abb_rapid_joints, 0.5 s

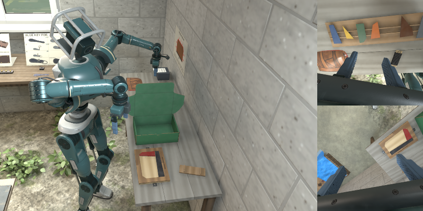R joints -20 132 35 108 -50 85 -143, 387 -284 1248, 0 0 -100, 0 100 0, 110. L joints 64 102 -77 90 -87 77 -2, 295 621 1020, 0 3 -100, 15 -99 -3, 54. Torso joints 495. Base. Camera 780 -1168 2064, -19 78 -59, 96 28 6
T_ROB_R: MoveAbsJ [-19.8,131.8,35.0,108.5,-50.5,85.4,-143.1], vmax, fine, tool0;
T_ROB_R: g_MoveTo 110.0;
T_ROB_L: MoveAbsJ [63.9,101.7,-77.2,90.1,-86.6,77.0,-2.4], vmax, fine, tool0;
T_ROB_L: g_MoveTo 54.2;
Set_torso [495.1];
Set_base [0.0,0.0,0.0];

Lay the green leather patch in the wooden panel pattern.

T_ROB_L: MoveAbsJ [52.7,86.9,-89.2,64.3,-74.3,57.0,-0.1], vmax, fine, tool0;
Set_base [0.1,-0.1,0.0];
